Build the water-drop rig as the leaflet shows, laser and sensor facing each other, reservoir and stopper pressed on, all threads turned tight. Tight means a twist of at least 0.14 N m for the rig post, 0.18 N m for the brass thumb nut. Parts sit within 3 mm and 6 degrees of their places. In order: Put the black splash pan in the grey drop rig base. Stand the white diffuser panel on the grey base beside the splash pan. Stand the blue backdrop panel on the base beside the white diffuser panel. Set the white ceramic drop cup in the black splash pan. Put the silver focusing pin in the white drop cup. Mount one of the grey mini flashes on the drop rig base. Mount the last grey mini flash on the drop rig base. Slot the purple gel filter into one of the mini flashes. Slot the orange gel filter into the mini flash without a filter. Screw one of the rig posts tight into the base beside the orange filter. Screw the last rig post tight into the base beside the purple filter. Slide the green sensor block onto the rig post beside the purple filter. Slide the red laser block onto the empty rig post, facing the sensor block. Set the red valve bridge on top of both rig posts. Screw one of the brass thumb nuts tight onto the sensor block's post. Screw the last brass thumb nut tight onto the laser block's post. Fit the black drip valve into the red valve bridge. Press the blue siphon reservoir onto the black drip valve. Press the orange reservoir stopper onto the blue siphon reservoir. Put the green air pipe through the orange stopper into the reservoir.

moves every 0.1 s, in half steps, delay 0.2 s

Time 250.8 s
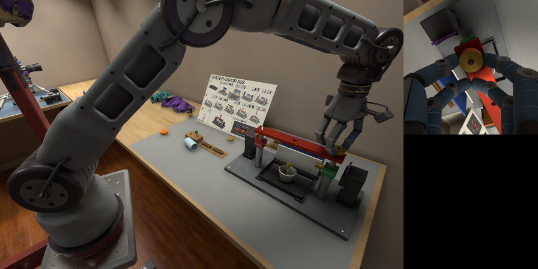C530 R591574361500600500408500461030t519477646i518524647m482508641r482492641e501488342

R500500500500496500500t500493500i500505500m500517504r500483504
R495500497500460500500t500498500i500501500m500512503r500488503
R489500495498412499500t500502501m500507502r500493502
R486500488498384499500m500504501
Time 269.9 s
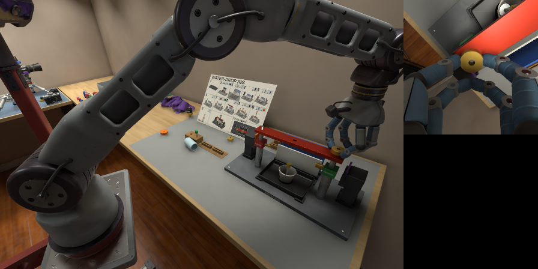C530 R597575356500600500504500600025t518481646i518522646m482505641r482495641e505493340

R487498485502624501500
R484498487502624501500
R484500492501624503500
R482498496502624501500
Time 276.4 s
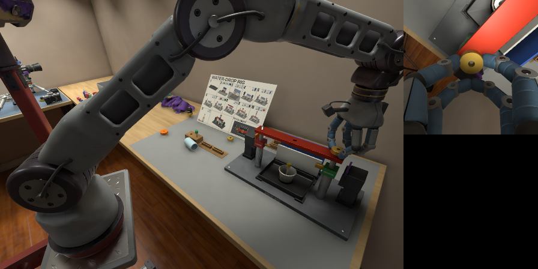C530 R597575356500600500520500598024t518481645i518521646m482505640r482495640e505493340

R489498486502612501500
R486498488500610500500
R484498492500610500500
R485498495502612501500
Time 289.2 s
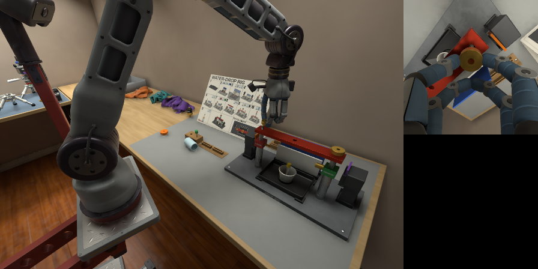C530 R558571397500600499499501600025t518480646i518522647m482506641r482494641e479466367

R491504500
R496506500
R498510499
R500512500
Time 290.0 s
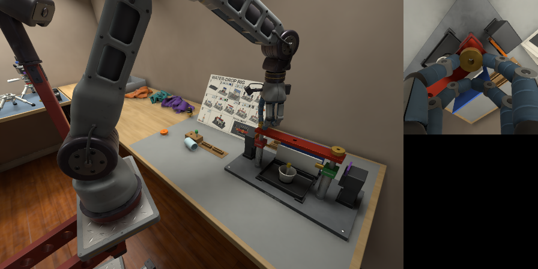C530 R556573397500600499499501600025t518480646i518521646m482506641r482494641e478466367

R499502493500546500500
R496500487501592498500t500522491i500468486m500486493r500514493
R491500482501614498500t500523490i500466484m500485492r500515492
R487500485503616499500
R486500488502616501500m500485492
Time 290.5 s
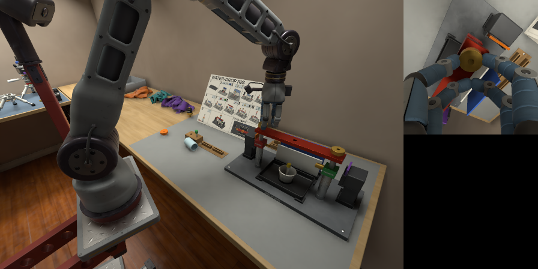C530 R556573395500600499539500592025t518480646i518521646m482506641r482495641e477465366

R484500492500616500500
R482500496500614500500
R483500498502614501500
R483502503502616501500
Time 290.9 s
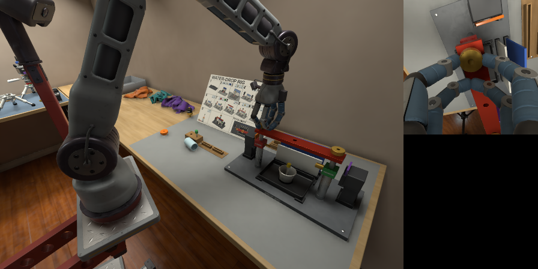C530 R553573393500600500595500532025t518480646i518521646m482506641r482495641e474464365

R483500507500616500500
R484500510500614500500
R487500512502614501500
R490500515502616501500
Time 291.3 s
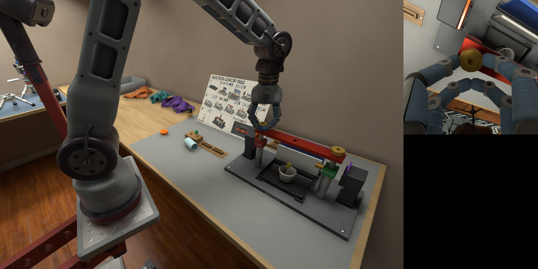C530 R549573393500600500588500452025t518480646i518521646m482506641r482495641e472463365

R494502517500616500500
R497500519500614500500
R502500519502614501500
R504500518502616501500
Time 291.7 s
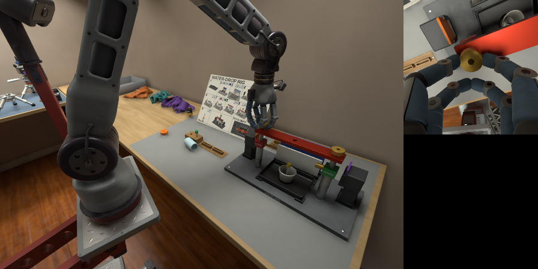C530 R547573396500600500523500403025t518481646i518521646m482506641r482495641e471462366

R507502517500616500500t500518493i500473489m500488494r500512494
R513502515500616500500t500506498i500490497m500496498r500504498
R513500513501608498500t500499500i500500501m500501500r500499500
R510500507501568498500i500501500
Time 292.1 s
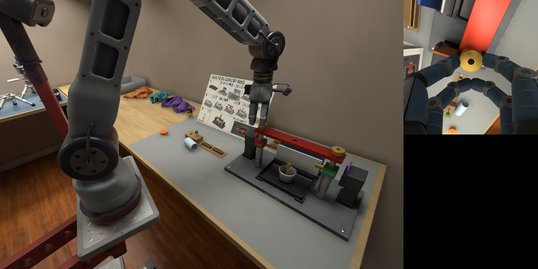C530 R548573400500600499444499417025t518480646i518522646m482506641r482495641e473464368

R504502502500526500500t500499500
Rt500499500i500500499m500501500r500499500
Rt500497500i500501499m500502500r500498500
Rt500493500i500505500m500511502r500489502
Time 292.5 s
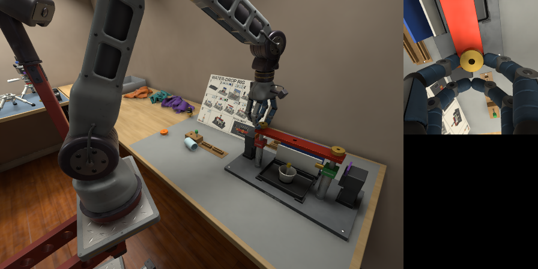C530 R550574401500600499415500447030t518479647i518524647m482507642r482493642e474464368

Rt500492500i500508500m500517504r500483504
R500500500500494500500t501495500i500506500m500517504r500483504
R496500496500458500500i500502500m500512503r500487503
R489500490500416500500i500499500m500507501
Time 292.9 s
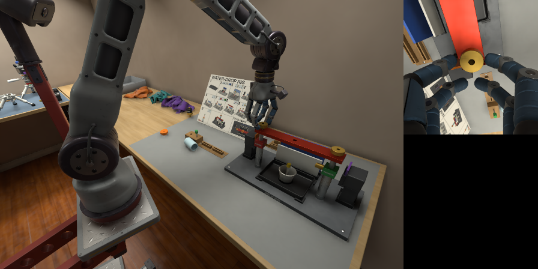C530 R550574401500600499416500446042t518471647i518530647m482519644r482482644e474464368

R487498487500392500500i500498500m500504501
R489500486500384500500r500498500
R495500484500384500500
R497500483498384499500
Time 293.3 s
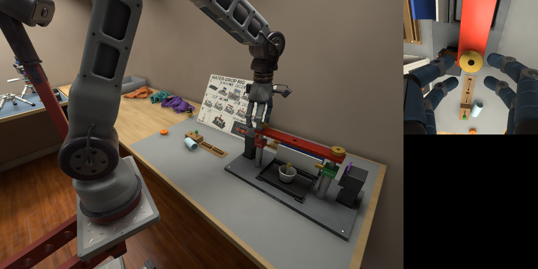C530 R548574399500600500461500408043t519471647i518530647m482528646r482472646e472463367

R502500483498384499500
R506500483498384499500
R510500485500386500500
R512500486500386500500
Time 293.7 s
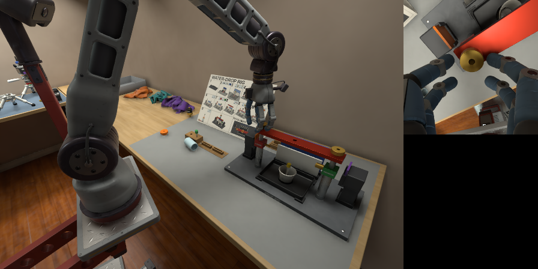C530 R548574396500600500543500410043t519471647i518529647m482529647r482471646e471462365

R514500489498384499500
R515500492498384499500
R515500496498384499500
R518500500498386499500
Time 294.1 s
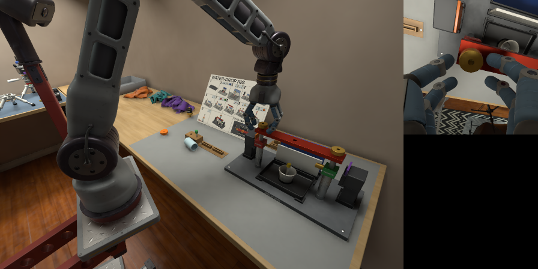C530 R550573393500600500596500471043t519471647i518529647m482529647r482471646e473463365

R518500504498386499500
R517500506499384502500
R513500509499384502500
R512500513498384499500
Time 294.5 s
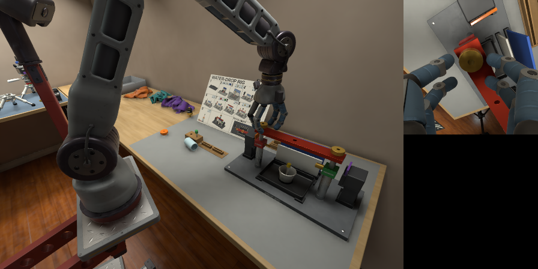C530 R554574393500600500586500551043t519471647i518529647m482529647r482471646e476465365

R508500515499384497500
R507500517500384500500
R503500517500386500500
R498500517498386499500
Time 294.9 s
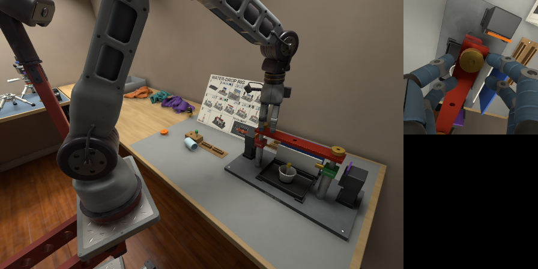C530 R556574396500600500519500598043t519471647i518529647m482529647r482471646e478466367

R494500517498384499500
R492500516498384499500
R488500514500386500500
R486500511500386500500t500502500i500498500m500498500r500501500
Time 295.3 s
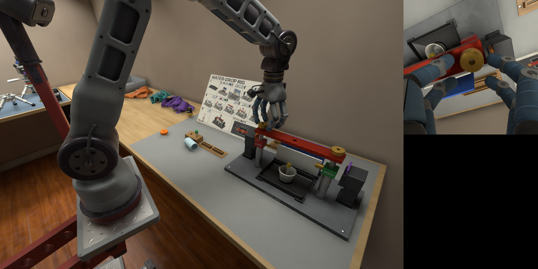C530 R555574399500600500440500580043t519471647i518529647m482529647r482471646e478466368

R483500507498384499500t500505500i500495500m500495500r500504500
R482500504498388499500t500508500i500492500m500492500r500508500
R490500502500424500500t500510500i500490500m500489500r500510500
R496500500500464500500t500511500i500488500m500489500r500511500
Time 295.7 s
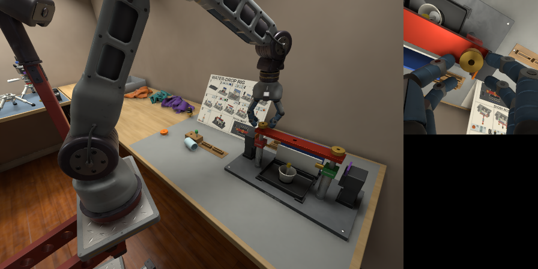C530 R552574401500600500400500510037t519474647i518527647m482526647r482473646e475465369

Rt500505498i500492497m500493497r500506498
Rt500512494i500479491m500484492r500515493
Rt500520489i500469484m500476486r500524487
Rt500521490i500468484m500478488r500522488
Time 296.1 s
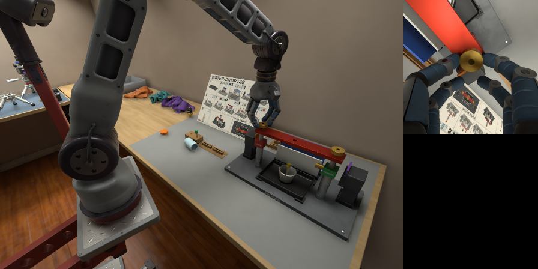C530 R551573402500600500401500484027t519479647i518523647m482515645r482484645e475465368

Rt500523490i500466484m500484492r500516492
Rm500485493r500515493
hold
R501496498
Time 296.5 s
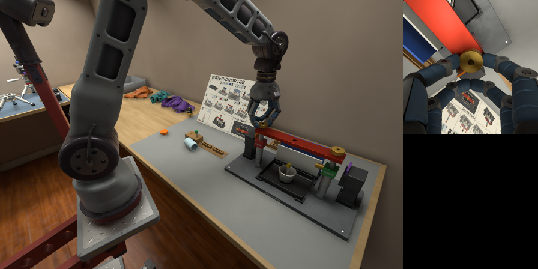C530 R551574401500600500401500484025t519480646i518521646m482504640r482494641e475465368

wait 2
R507496499500546500500
R514496498500592500500
R518496496500614500500
R516496490500616500500
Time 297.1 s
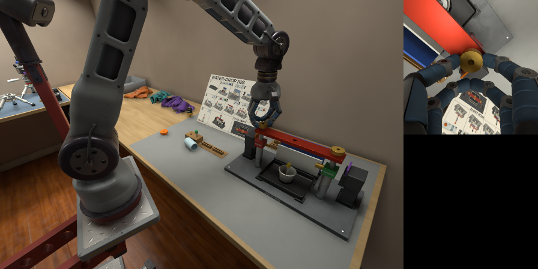C530 R553574401500600500401500516025t519481646i518521646m482504641r482494641e476465368

R513496487502616501500
R512496486502614501500
R508496484500614500500
R504496482499614502500
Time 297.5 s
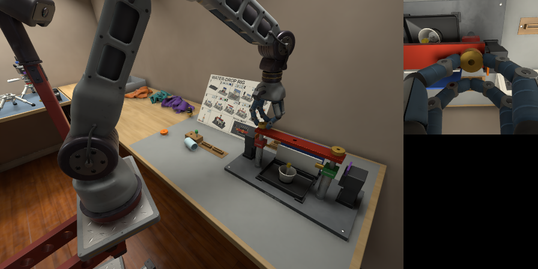C530 R556574399500600501446500584025t519481646i518522647m482504641r482494641e478466368

R500496482499616502500
R496498482502616501500
R493496483502616501500
R490496484502616501500
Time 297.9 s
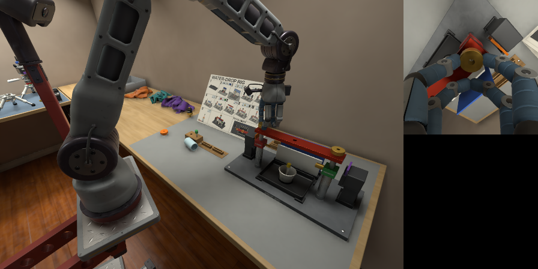C530 R556574396500600500526500597025t519481646i518522647m482504641r482494641e477465366

R488498487500614500500
R485496490500614500500
R483496494502616501500
R483498498502616501500
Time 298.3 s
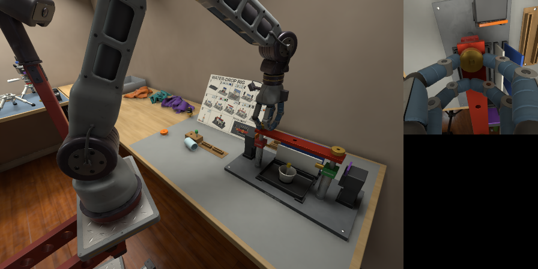C530 R553574393501600499589500546025t519481646i518522647m482504641r482494641e475464365

R484498501502616501500
R484496505502614501500
R485496508502614501500
R486498511502616501500
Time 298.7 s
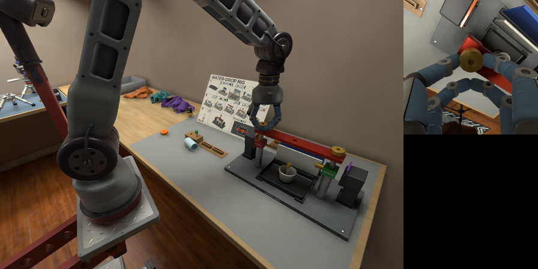C530 R550574393500600499594500465025t519481646i518521647m482504641r482494641e473463365

R489498513503616499500
R492496516503616499500
R496496518502616501500
R500498518500616500500
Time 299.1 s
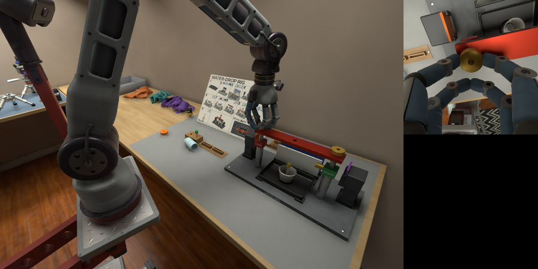C530 R547574396500600500537500407025t519481646i518521647m482504641r482494641e471462365

R503498517500616500500
R507496517501616498500t500517494i500473489m500489495r500512495
R511496514503614499500t500506498i500490497m500496498r500504498
R513496511502608501500t500499500i500500501m500500499r500499500
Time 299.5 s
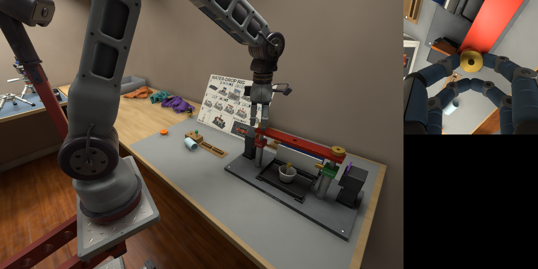C530 R548574399500600500456500410025t519481646i518521647m482504641r482494641e472463367

R508498506500570500500i500501500m500501500
hold
Rt500499500i500500499m500501500r500499500
R500500500500500500500t500498500i500502499m500502500r500498500
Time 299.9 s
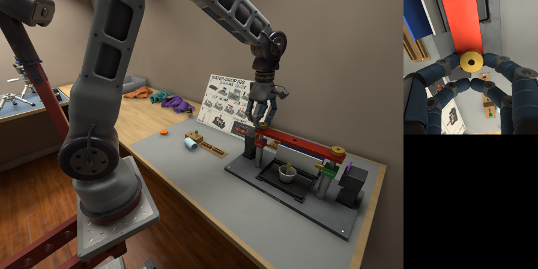C530 R550573401500600500417500444030t519478646i518524648m482506641r482492642e474464368

Rt500493500i500506499m500511502r500489502
Rt500491500i500508499m500518504r500484504
Rt500494500i500505500m500518505r500484504
R497500496500468500500t500499500i500501500m500513503r500489503
R491500491500420500500i500498500m500507502r500493501
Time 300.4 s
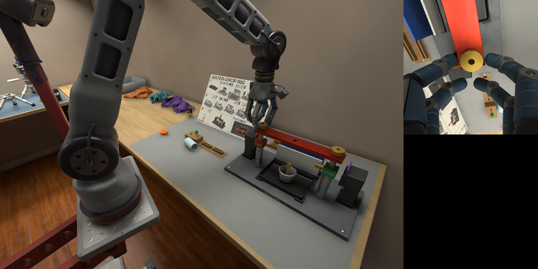C530 R550573401500600500417500444043t519471647i518530646m482518644r482481644e474464368

R488500487500388500500m500504501
R490500484498380499500
R494500481498378499500
R496500480498376499500
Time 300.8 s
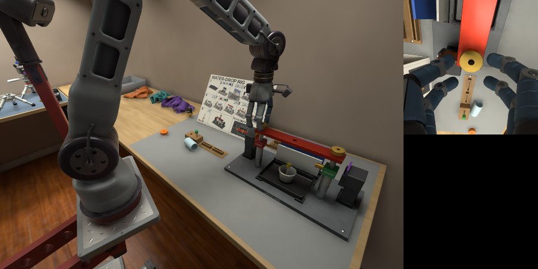C530 R548574399500600500463500407042t519471647i518529646m482528647r482472646e472463367

R503500481500376500500
R506500483500376500500
R512500486498376499500
R513500487498376499500
